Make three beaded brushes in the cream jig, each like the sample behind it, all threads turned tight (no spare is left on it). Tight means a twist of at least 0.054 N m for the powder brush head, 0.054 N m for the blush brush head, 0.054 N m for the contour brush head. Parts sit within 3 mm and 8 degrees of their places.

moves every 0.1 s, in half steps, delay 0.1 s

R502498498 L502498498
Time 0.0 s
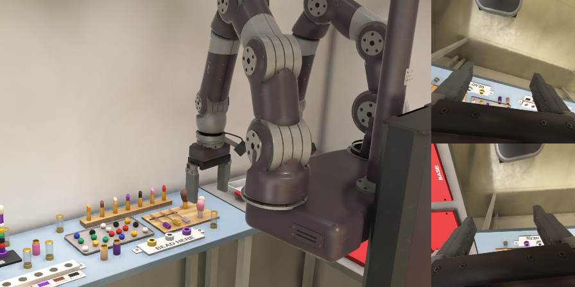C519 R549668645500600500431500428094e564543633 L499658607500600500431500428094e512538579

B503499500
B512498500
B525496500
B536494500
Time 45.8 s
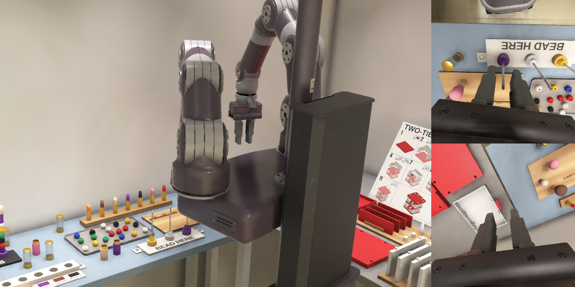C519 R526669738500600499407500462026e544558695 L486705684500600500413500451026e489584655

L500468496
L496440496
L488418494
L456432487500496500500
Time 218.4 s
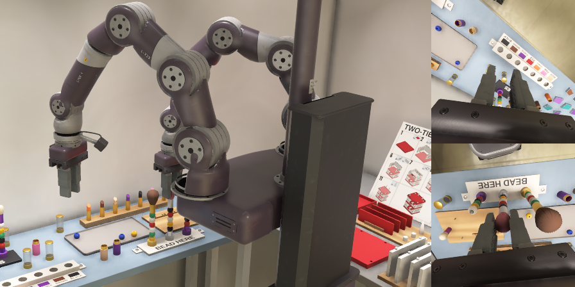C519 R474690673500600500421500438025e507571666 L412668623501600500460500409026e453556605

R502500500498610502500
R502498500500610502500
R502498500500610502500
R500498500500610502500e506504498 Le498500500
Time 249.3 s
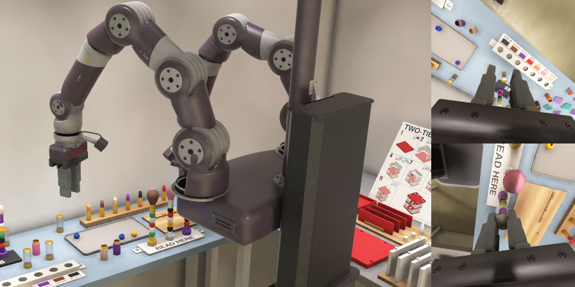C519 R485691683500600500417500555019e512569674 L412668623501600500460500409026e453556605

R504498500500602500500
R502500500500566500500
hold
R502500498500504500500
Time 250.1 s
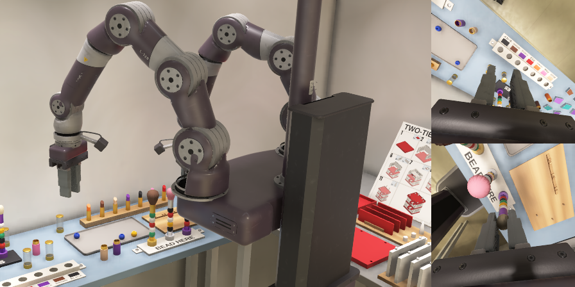C519 R485691683500600500462500592019e511569673 L412668623501600500460500409026e453556605

R502498500500500500500
hold
hold
R504486500
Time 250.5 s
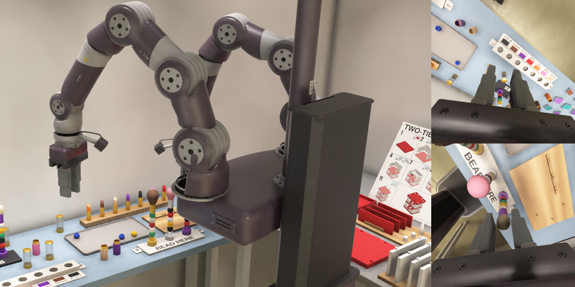C519 R485691683500600500462500592029e512569673 L412668623501600500460500409026e453556605

R504468500
R504440500500502500500
R506420506500506500500
R516422520500516500500
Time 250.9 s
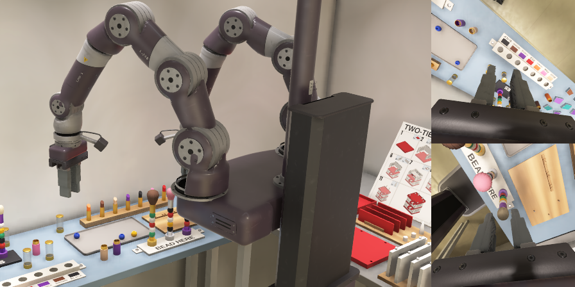C519 R486682683499600500463500593028e516564672 L412668623501600500460500409026e453556605

R524436534500526500500
R525452542500534500500
R527466544498536498500
R527472546500536498500
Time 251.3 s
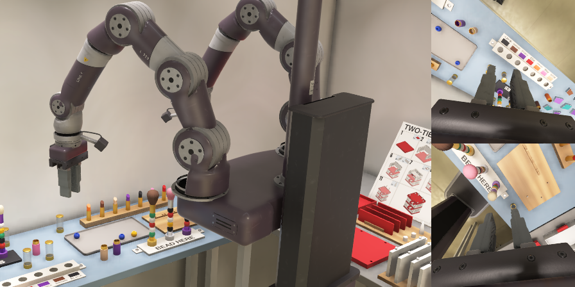C519 R490670690499600500482500598028e526555672 L412668623501600500460500409026e453556605

R525474544500534498500
R522478534500528498500
R516484524502518500500
R510492512502510500500
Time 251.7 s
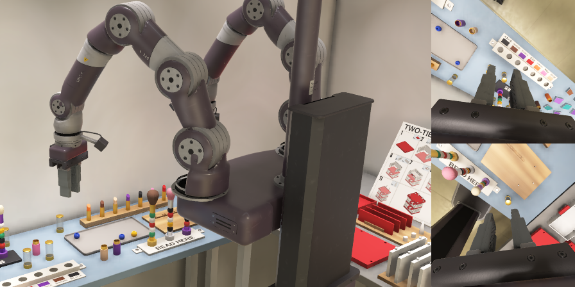C519 R494665698500600499504501600028e531553674 L412668623501600500460500409026e453556605

hold
hold
hold
hold
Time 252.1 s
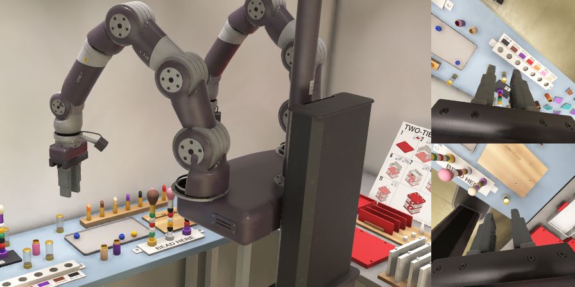C519 R495664699500600500507500600028e532553675 L412668623501600500460500409026e453556605

hold
hold
hold
hold
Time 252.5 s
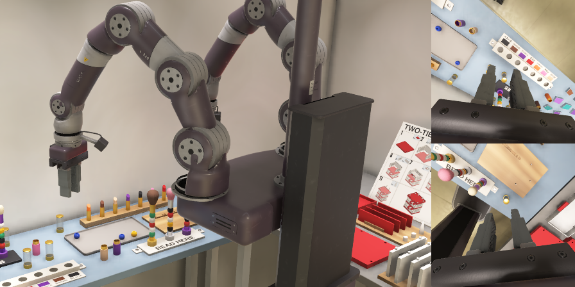C519 R495665699500600500507500600028e532553675 L412668623501600500460500409026e453556605

hold
hold
hold
hold
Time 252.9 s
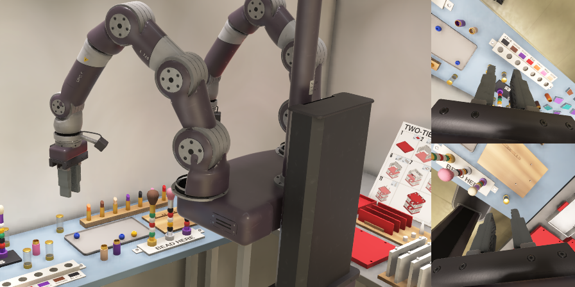C519 R495665699500600500507500600028e532553675 L412668623501600500460500409026e453556605

done
